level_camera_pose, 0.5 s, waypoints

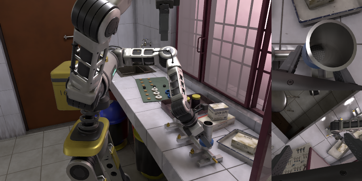R 81 110 689, 0 100 0, 6 0 100, 110. L 281 593 795, 57 82 6, 12 -1 -99, 59. Base. Camera 1506, -1 40 92, 100 4 0
R520528422500600500506500600110 L570648449557582506512499401059 B500500500

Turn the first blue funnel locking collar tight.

L570648450552582479463500407049
